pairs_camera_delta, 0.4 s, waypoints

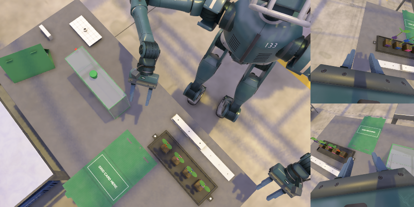R -65 -13 982, -20 88 42, -96 -26 7, 56. L 423 342 932, -54 66 53, -66 -72 22, 42. Base. Camera 1160, 0 -30 -95

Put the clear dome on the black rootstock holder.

R: position x=-127 y=-104 z=+9 rotation rx=+2.5 ry=-2.8 rz=-10.3 | L: position x=+0 y=+0 z=+0 rotation rx=+0.0 ry=+0.0 rz=-0.1 | base forward=+0 left=+0 turn_left=+0.0
